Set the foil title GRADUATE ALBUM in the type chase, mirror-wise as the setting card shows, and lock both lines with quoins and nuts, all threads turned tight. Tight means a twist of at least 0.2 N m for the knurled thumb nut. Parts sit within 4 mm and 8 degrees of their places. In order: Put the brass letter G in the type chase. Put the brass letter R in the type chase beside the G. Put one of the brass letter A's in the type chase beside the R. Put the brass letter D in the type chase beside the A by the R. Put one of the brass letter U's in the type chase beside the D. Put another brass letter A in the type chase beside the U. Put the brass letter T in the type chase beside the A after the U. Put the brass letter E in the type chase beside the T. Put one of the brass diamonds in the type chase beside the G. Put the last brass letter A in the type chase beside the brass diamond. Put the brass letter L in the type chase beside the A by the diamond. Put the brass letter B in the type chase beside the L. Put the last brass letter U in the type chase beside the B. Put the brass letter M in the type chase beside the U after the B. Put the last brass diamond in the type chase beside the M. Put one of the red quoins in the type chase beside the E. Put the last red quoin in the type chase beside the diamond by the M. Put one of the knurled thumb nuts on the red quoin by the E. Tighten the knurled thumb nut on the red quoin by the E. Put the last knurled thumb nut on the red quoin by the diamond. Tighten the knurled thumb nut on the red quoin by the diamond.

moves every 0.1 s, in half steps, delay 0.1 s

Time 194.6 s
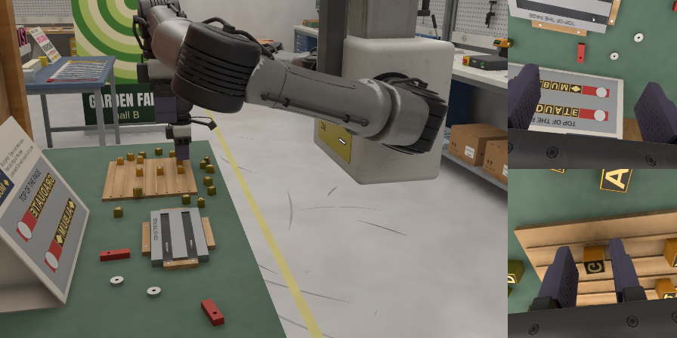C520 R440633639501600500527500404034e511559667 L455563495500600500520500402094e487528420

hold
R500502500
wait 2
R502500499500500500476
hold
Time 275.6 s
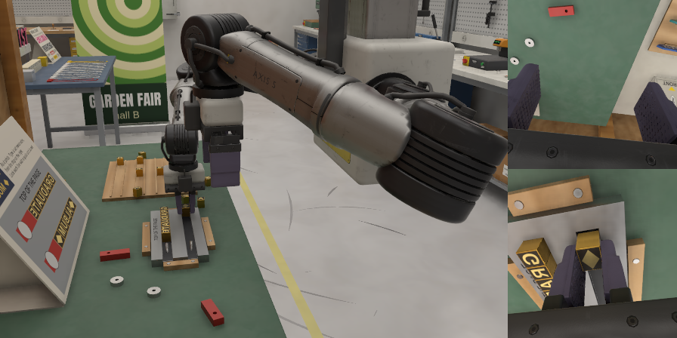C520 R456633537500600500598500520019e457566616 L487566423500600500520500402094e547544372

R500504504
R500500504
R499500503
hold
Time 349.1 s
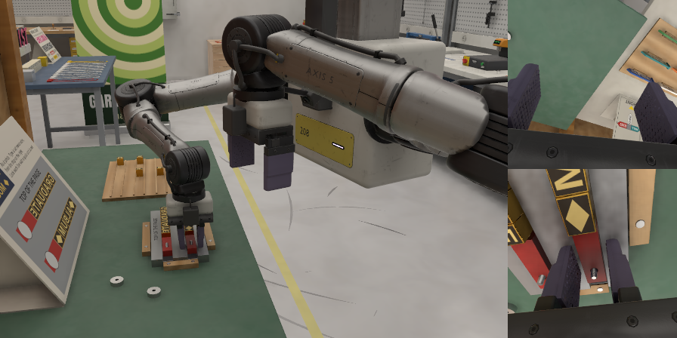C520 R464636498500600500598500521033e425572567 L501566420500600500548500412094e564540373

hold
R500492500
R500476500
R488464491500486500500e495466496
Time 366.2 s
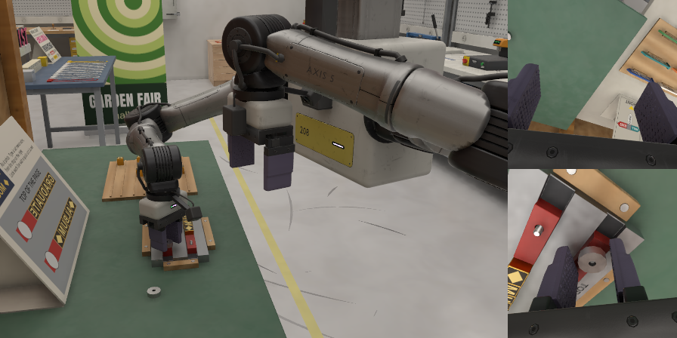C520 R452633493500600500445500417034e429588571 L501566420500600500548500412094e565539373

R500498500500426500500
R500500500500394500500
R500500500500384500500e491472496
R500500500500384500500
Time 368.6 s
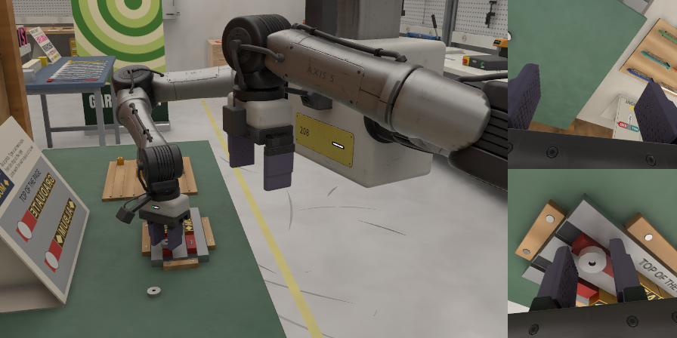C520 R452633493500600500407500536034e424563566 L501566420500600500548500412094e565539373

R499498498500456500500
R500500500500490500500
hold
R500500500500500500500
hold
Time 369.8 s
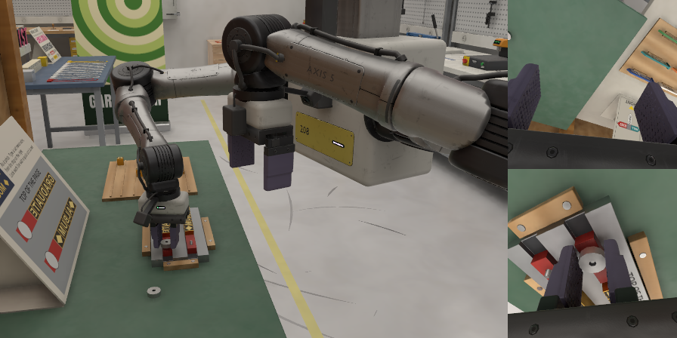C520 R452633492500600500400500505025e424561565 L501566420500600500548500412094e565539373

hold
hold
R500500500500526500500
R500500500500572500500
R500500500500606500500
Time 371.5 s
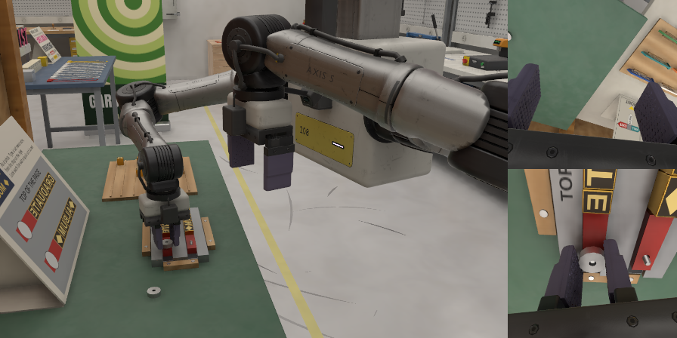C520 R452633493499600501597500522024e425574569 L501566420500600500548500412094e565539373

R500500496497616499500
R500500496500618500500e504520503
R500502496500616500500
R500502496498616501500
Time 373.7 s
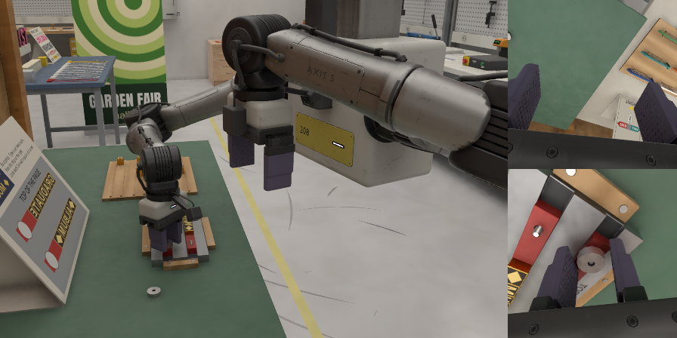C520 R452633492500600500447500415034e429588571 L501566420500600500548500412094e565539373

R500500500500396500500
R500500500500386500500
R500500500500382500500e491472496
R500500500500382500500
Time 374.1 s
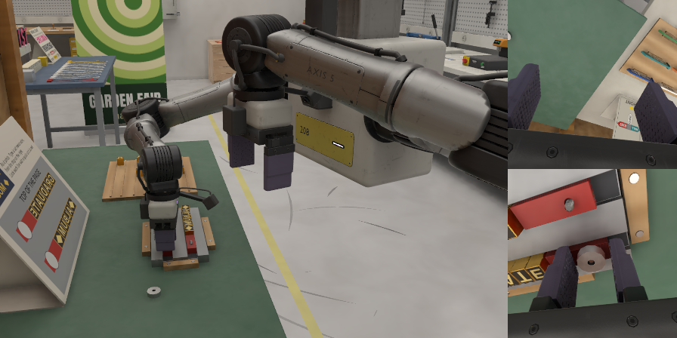C520 R452633492500600500520500402034e428584570 L501566420500600500548500412094e565539373

R500500500500384500500
R500500500500384500500
R500500500500384500500e493472495
R500500500500384500500
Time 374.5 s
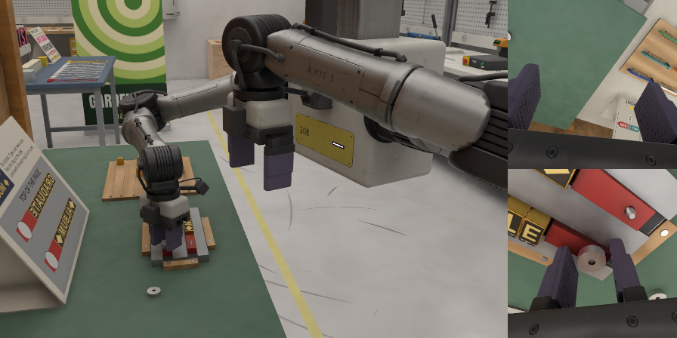C520 R452633492500600500588500453034e426579570 L501566420500600500548500412094e565539373

R500498500500384500500
R500498500502384499500
R500500500500384500500
R500500500500384500500e496476493
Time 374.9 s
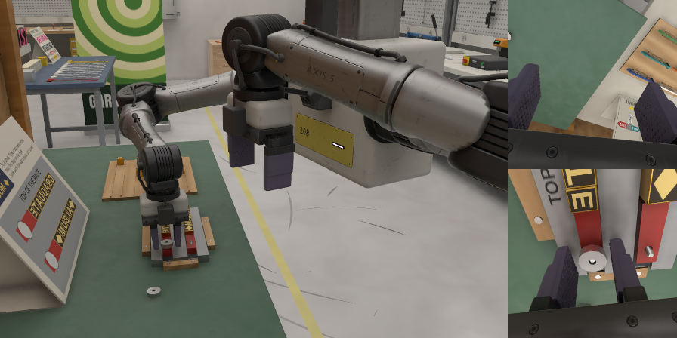C520 R452633492500600500588500547034e425573569 L501566420500600500548500412094e565539373

R499500503501384502500
R500500500500384500500
R500500500500384500500
R500500500500384500500e497478495
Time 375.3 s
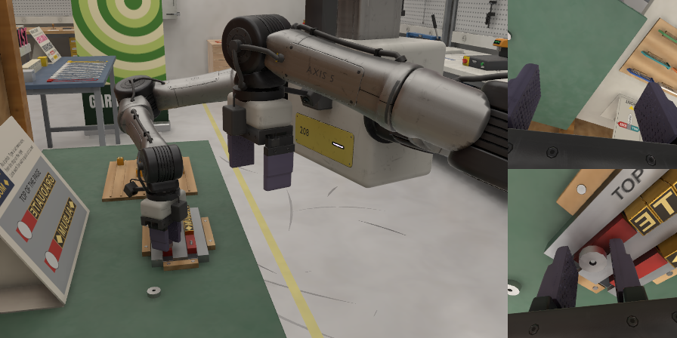C520 R452633493500600500521500598034e424569567 L501566420500600500548500412094e565539373

R500500500500384500500
R500500500500384500500
R500500500500384500500
R500500500500384500500e498476492
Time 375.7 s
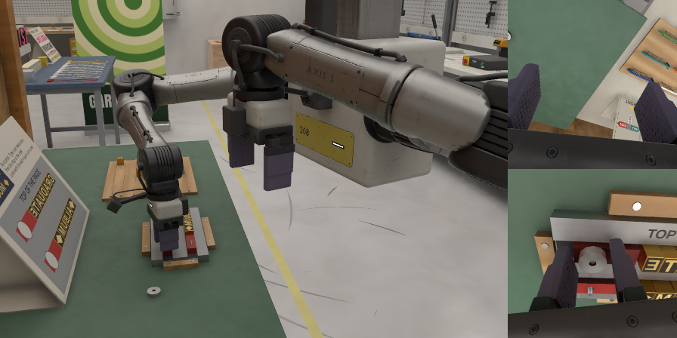C520 R452633493500600500438500579034e424565566 L501566420500600500548500412094e565539373

R500500500500384500500
R498498501500384500500
R500500500500408500500
R500500500500454500500
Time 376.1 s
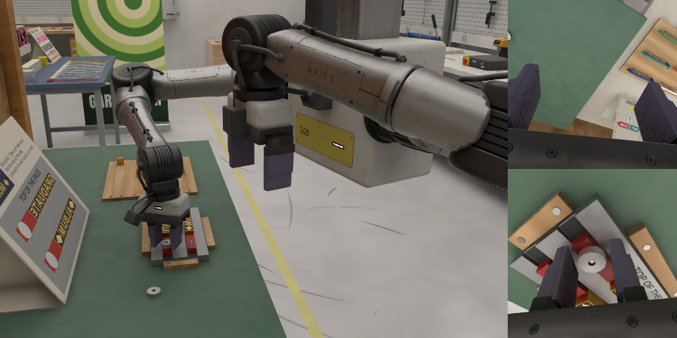C520 R452633493500600500401500517034e424562565 L501566420500600500548500412094e565539373

hold
hold
R500500500500502500480
hold
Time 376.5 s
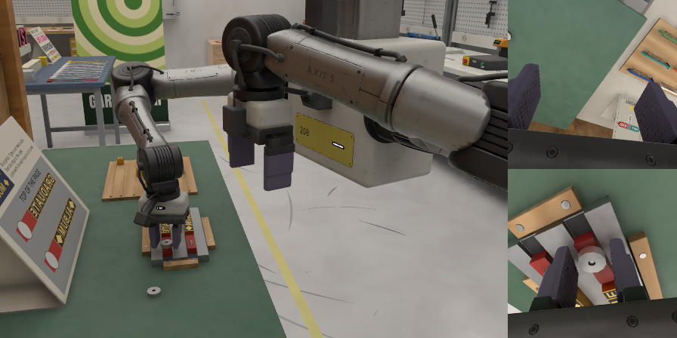C520 R452633493500600500400500505034e424561565 L501566420500600500548500412094e565539373

hold
hold
hold
hold
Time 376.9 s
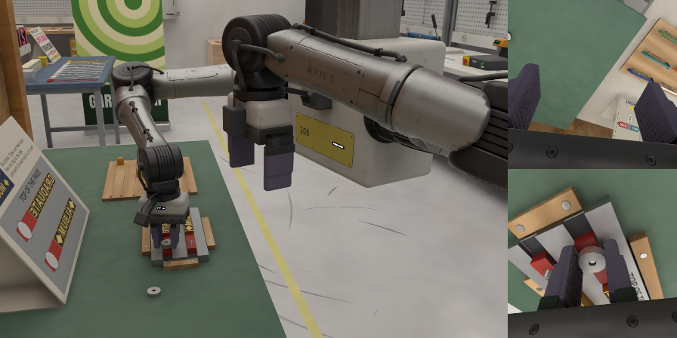C520 R452633493500600500400500506025e424561565 L501566420500600500548500412094e565539373

R498500501500508500500
R498500501500548500500
R498500501500592500500
R498500501500612500500e501510502
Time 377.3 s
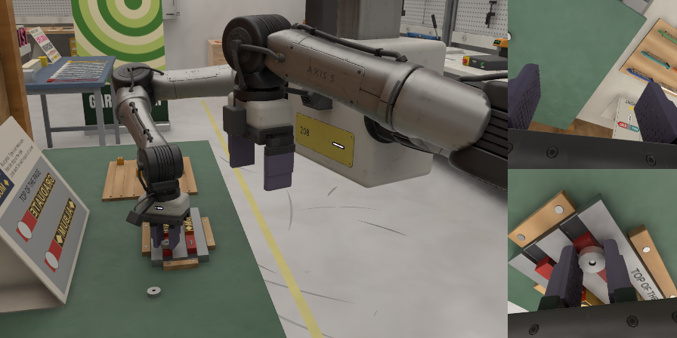C520 R452633493500600500405500530024e424562565 L501566420500600500548500412094e565539373

R500500500500616500500
R500500500500616500500
R500500500500616500500
R500500500500616500500
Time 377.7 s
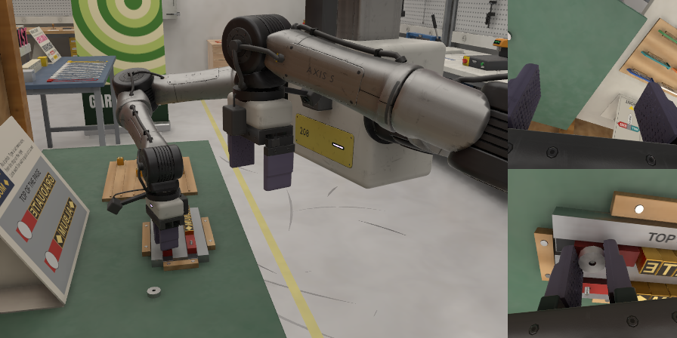C520 R452633493500600500461500592024e424565566 L501566420500600500548500412094e565539373

R500500500500616500500
R500500500500616500500e503518505
R500500500500616500500
R499500498500618500500
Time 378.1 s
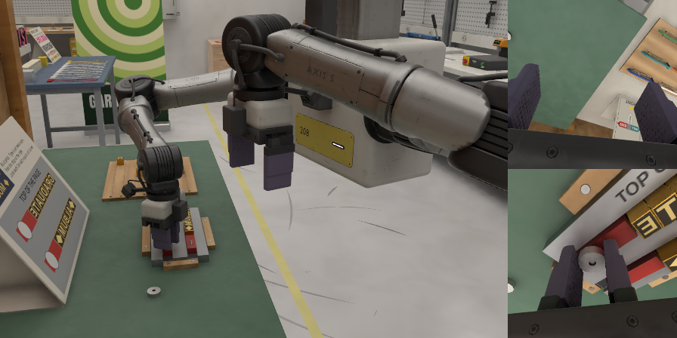C520 R452633493500600500545500589024e424570568 L501566420500600500548500412094e565539373

R499500498500616500500e502514503
R499500498500616500500
R499500498500618500500
R499500498500616500500
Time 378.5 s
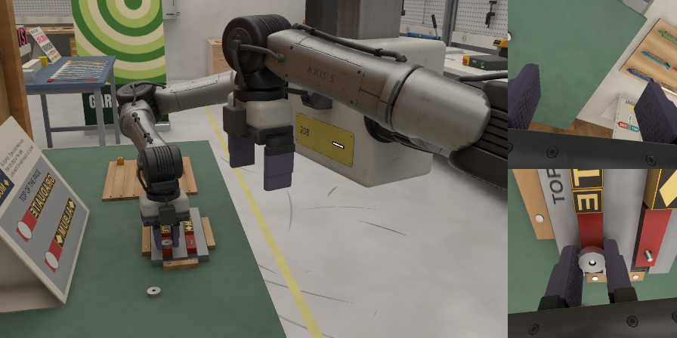C520 R452633493500600500597500523024e425573569 L501566420500600500548500412094e565539373

R499500498500616500500
R499500498498618501500e505518504
R499500498498618501500
R497500499500616500500
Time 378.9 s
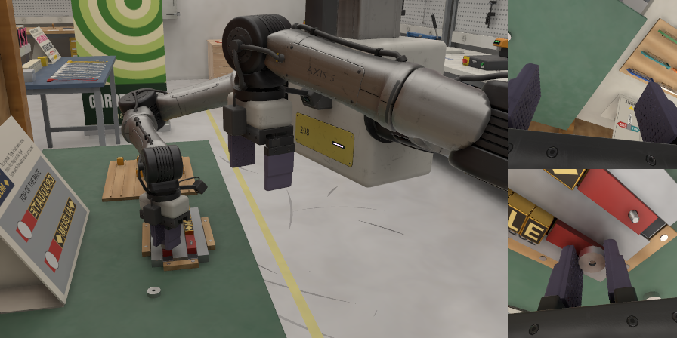C520 R452633493500600500580500440024e426578570 L501566420500600500548500412094e565539373

R497500499500616500500
R497500499500616500500e506522503
R497500499500616500500
R497500499500618500500
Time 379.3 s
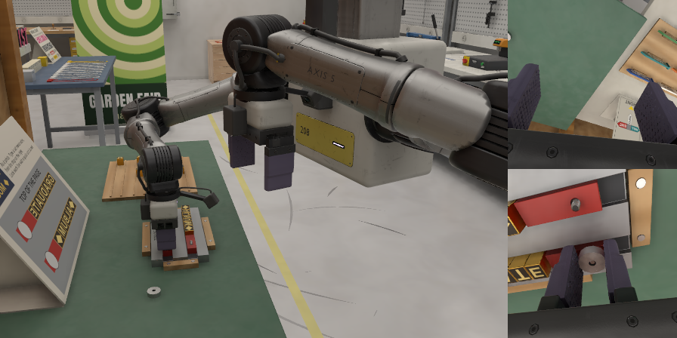C520 R452633493500600500505500400024e428583571 L501566420500600500548500412094e565539373

R497500499501610502500
R497500499501568502500e503510501
R497500499500524500500
hold
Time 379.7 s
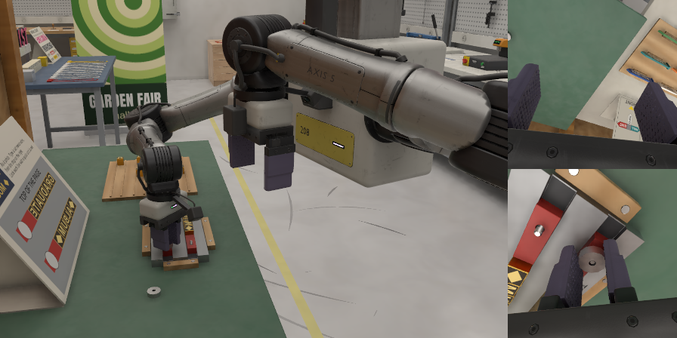C520 R452633493500600500445500416024e429588571 L501566420500600500548500412094e565539373

hold
R498500501500500500510
hold
hold
hold
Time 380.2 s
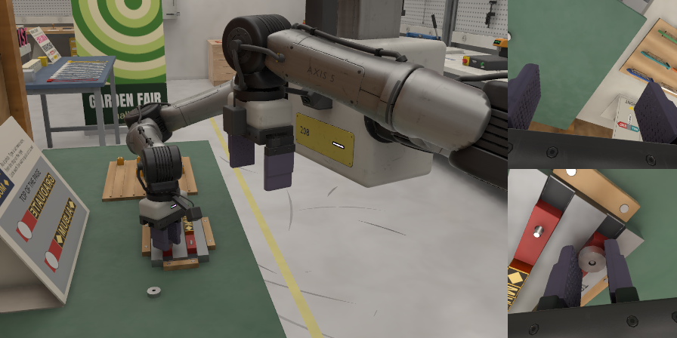C520 R452633493500600500445500417030e429588571 L501566420500600500548500412094e565539373

R502500499500472500500
R502500499500428500500
R500500500500396500500
R500500500500386500500e491472496
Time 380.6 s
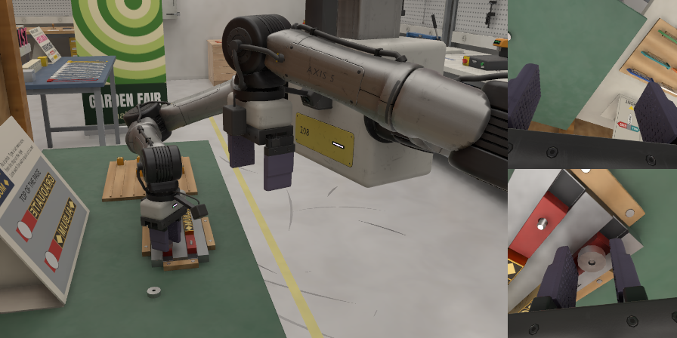C520 R452633493500600500467500406034e429587571 L501566420500600500548500412094e565539373

R500500500500386500500
R500500500500386500500
R500500500500386500500
R500500500500386500500e493472495
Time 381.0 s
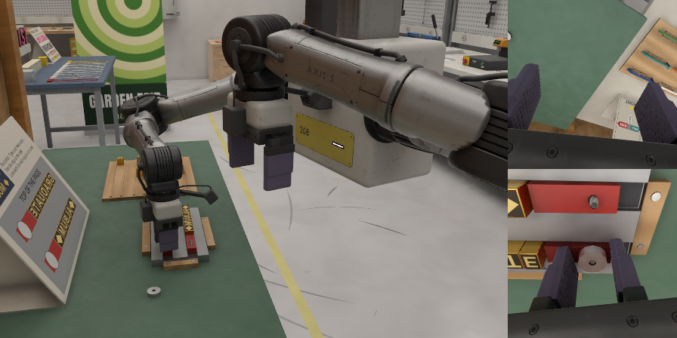C520 R452633493500600500558500419034e427580570 L501566420500600500548500412094e565539373

R500500500500386500500
R500498500500386500500
R500500500502386499500
R500500500502386499500
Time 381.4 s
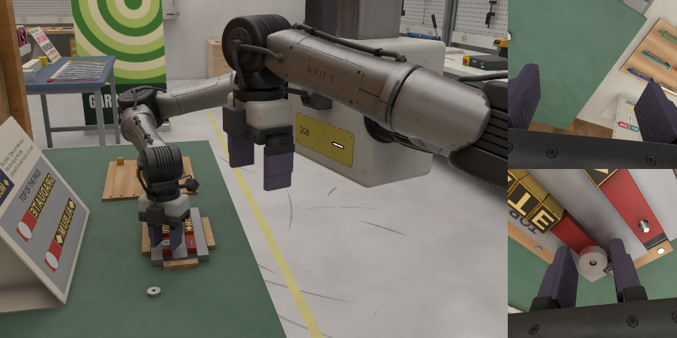C520 R452633493500600500598500480034e426576570 L501566420500600500548500412094e565539373

R500500500500384500500e496478493
R500500500500386500500
R500500500500386500500
R500500500500386500500e497480495
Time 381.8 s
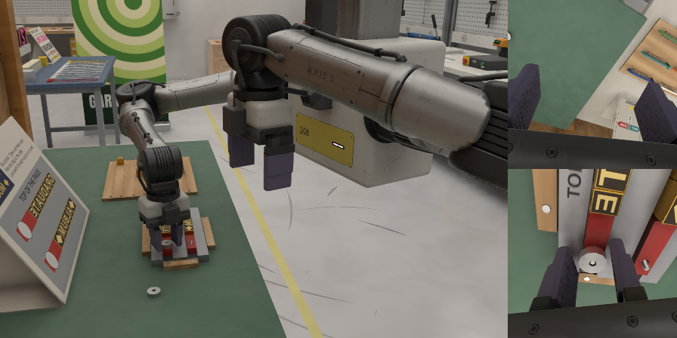C520 R452633493500600500579500561034e425572568 L501566420500600500548500412094e565539373

R500498500500386500500
R500500500500386500500
R500500500500386500500e497478495
R500500500500386500500
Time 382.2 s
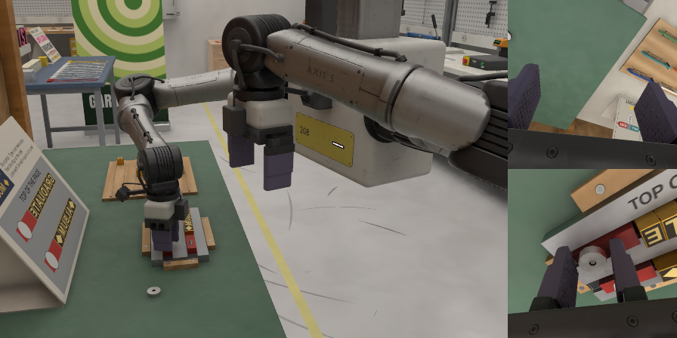C520 R452633493500600500506500600034e424568567 L501566420500600500548500412094e565539373

R499500498500386500500
R500500500500386500500
R500500500500410500500
R500500500500456500500
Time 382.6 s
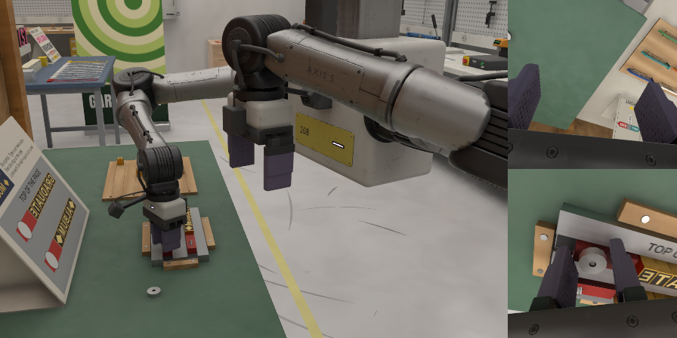C520 R452633493500600500428500570034e424564566 L501566420500600500548500412094e565539373

hold
hold
R500498500500500500480
hold
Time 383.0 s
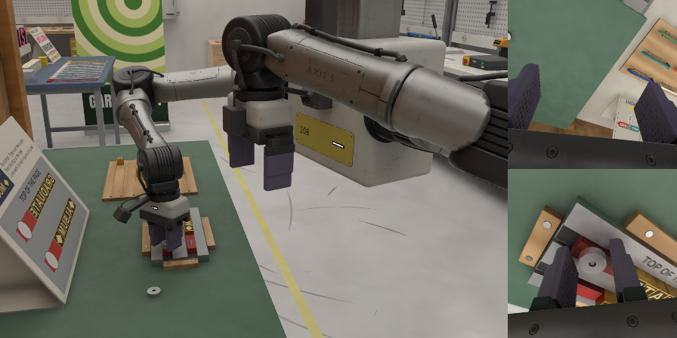C520 R452633493500600500416500555034e424564566 L501566420500600500548500412094e565539373

hold
hold
hold
hold
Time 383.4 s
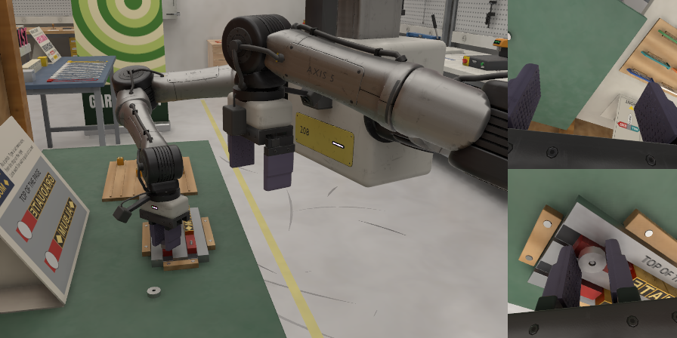C520 R452633493500600500416500554025e424563566 L501566420500600500548500412094e565539373

hold
hold
R500502500500508500500
R500502500500548500500e500502500
R500502500500592500500
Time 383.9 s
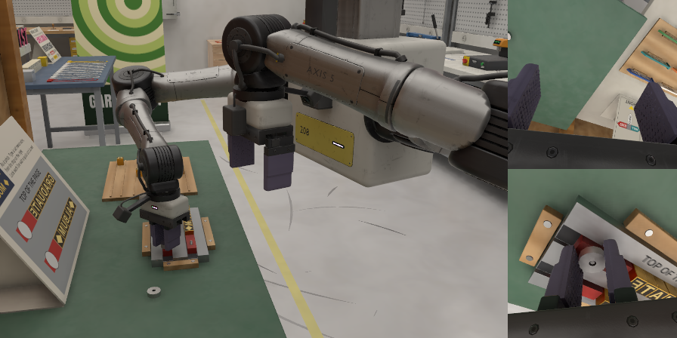C520 R452633493500600500417500556024e424564566 L501566420500600500548500412094e565539373

R500502500500610500500
R500500500500614500500
R500500500500616500500e501516506
R500500500500616500500
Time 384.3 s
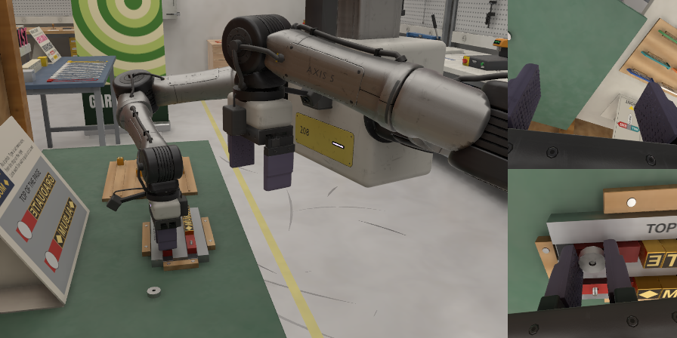C520 R452633493500600500478500598024e424567567 L501566420500600500548500412094e565539373

R500500500500614500500
R500500500500614500500
R500500500500616500500e504518503
R499500498500616500500
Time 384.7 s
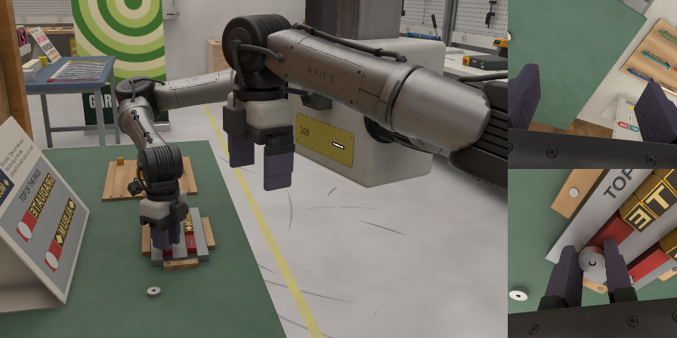C520 R452633493500600500568500574024e425572568 L501566420500600500548500412094e565539373

R499500498500614500500
R499500498498614501500e504516503
R499500498498614501500
R499500498500614500500
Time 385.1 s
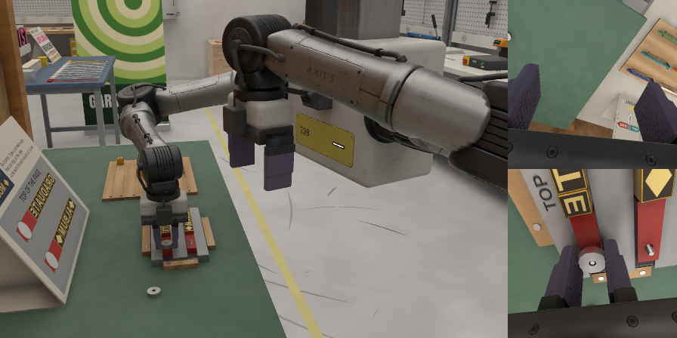C520 R452633493500600500600500507024e425575569 L501566420500600500548500412094e565539373

R499500498500614500500
R499500498500616500500
R497500499498614501500e505516504
R497500499498616501500
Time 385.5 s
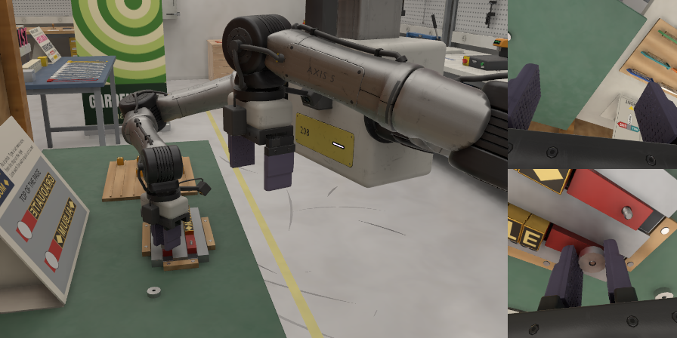C520 R452633493500600500571500430024e427580570 L501566420500600500548500412094e565539373

R497500499500614500500
R497500499500614500500
R497500499500614500500
R497500499501608502500e507520501
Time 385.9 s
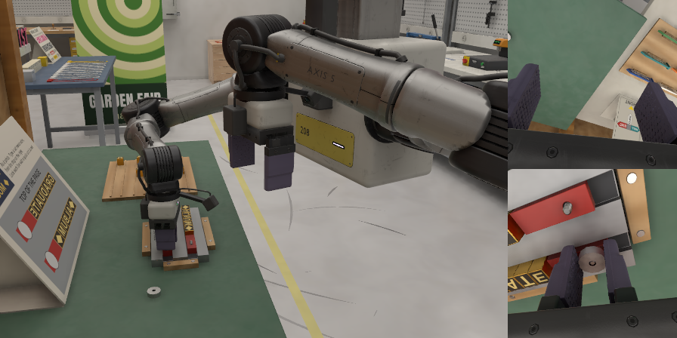C520 R452633493500600500494500400024e428585571 L501566420500600500548500412094e565539373

R497500499501568502500
hold
hold
hold
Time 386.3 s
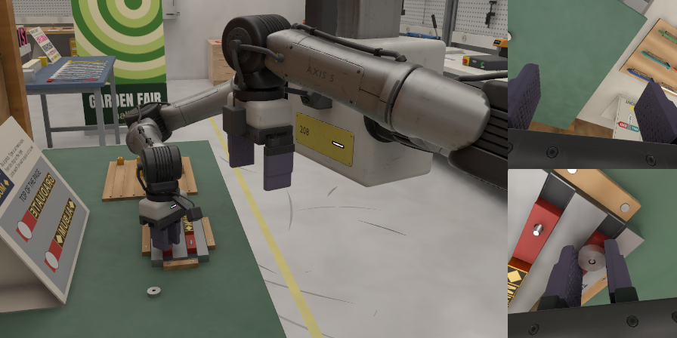C520 R452633493500600501446500416025e429588571 L501566420500600500548500412094e565539373

R499500498500502500514
hold
hold
R502500499
hold
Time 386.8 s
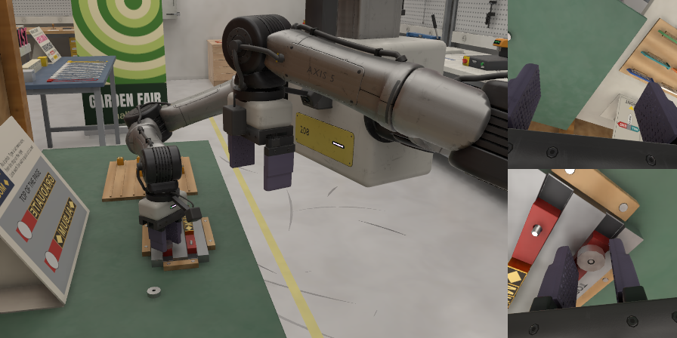C520 R451633493500600501445500417038e429588571 L501566420500600500548500412094e565539373

hold
R499494498500496500500 L505500493
R498482497500488500500 L512500477
R499476487497470499500 L525500454
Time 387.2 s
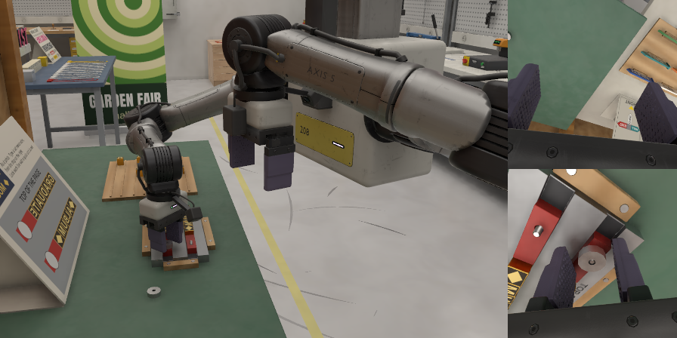C520 R452633493500600501446500416039e429587571 L501566420500600500548500412094e566539372

R500476470499446498500 L539500430
R500480459500426500500 L541500426
R500488452500412500500 L532498443
R498494455500406500500e495474455 L518498467
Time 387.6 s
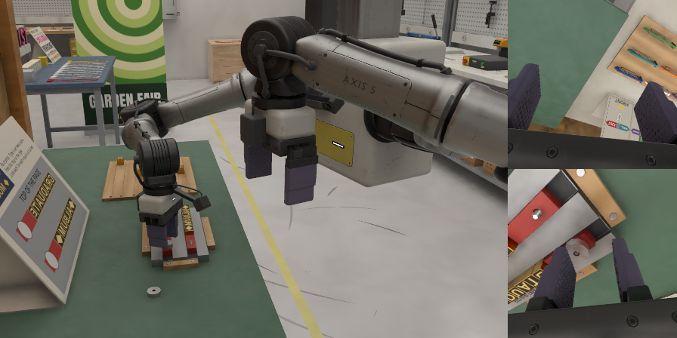C520 R452628487500600500480500402039e428584565 L508566407500600500548500412094e579543372

R497498458498404501500e495472459
R497498458498404501500
R500500459500404500500
R500500459500402500500 L500500500
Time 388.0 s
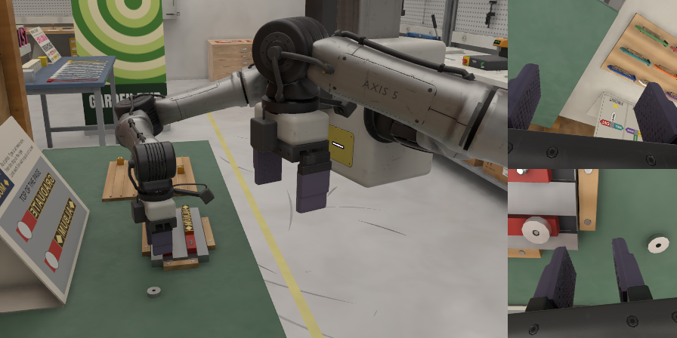C520 R451627476500600499557500418039e427578554 L511566403500600500548500412094e582544372

R500500459500402500500
R500500459500404500500
R499500457498404501500
R498502455498408501500e508482457
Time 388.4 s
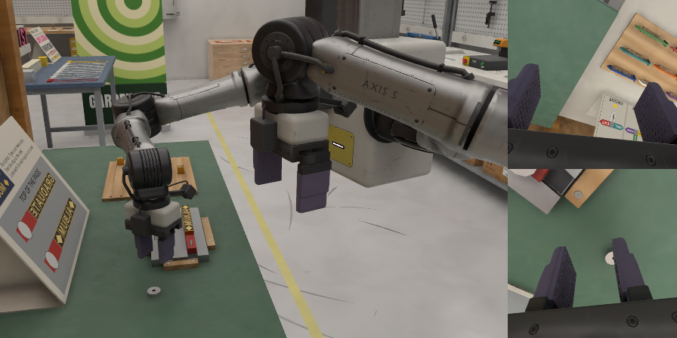C520 R451627468500600500594500467039e428576547 L511566403500600500548500412094e582544372

R499504453500414500500
R498506460500432500500
R500510472500456500500
R501510486498476501500
